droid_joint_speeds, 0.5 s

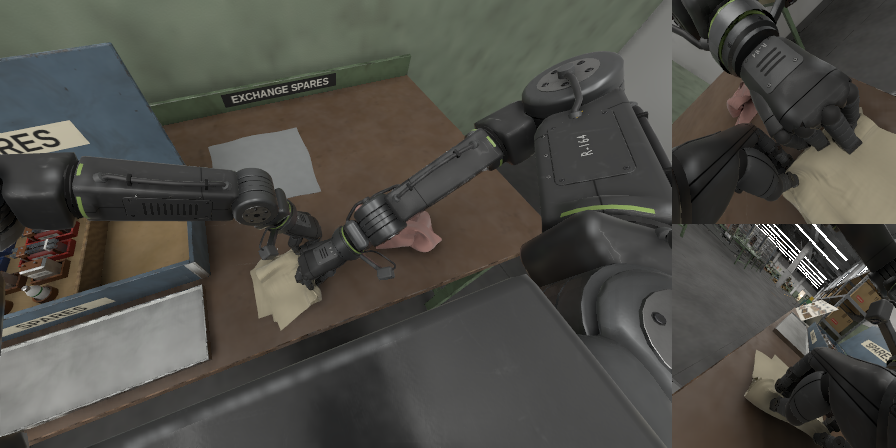R joints 94 46 -133 134 43 -10 21, 296 -36 34, 0 24 -97, -1 97 24, 0, tips 13 30 104, 20 42 105, 5 43 105, -8 36 47, -18 35 43. L joints 94 18 -116 110 84 -42 4, 376 -38 34, -1 24 -97, 0 97 24, 0, tips 14 -30 104, 21 -43 106, 5 -41 104, -8 -36 47, -18 -35 43. Torso joints 685. Base. Head -20 58. Camera 119 -24 540, 50 -18 -85, -34 -94 0

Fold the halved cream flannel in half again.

[-0.01, 0.04, -0.06, -0.03, -0.03, 0.08, -0.05, 1.00, 0.000, 0.000, 0.000, 0.000, 0.000, 0.000, 0.000, 0.000, 0.000, 0.000, 0.000, 0.000, 0.000, 0.000, 0.000, -0.04, -0.07, 0.00, -0.07, -0.01, -0.01, 0.01, 0.99, 0.000, 0.000, 0.000, 0.000, 0.000, 0.000, 0.000, 0.000, 0.000, 0.000, 0.000, 0.000, 0.000, 0.000, 0.000, 0.000, 0.000, 0.000, 0.000, 0.00, 0.00]
